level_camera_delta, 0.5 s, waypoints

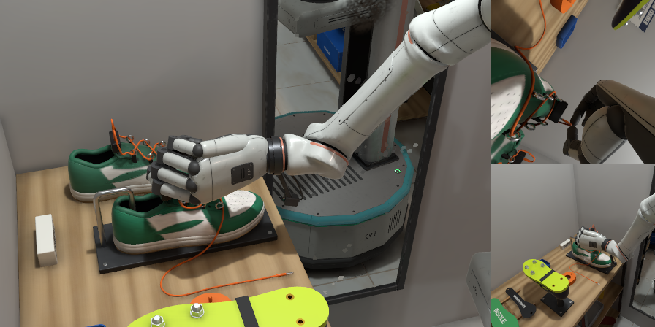R -157 747 954, -86 5 50, -50 -6 -86, 0, tips 24 53 155, 26 78 157, 9 61 105, -14 57 94, -30 56 84. Base. Camera 918, 0 62 78, 100 0 0

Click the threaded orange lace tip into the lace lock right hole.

R500512500500500500501t500507500i501494499m500500500r500500500l500500500 B500500500
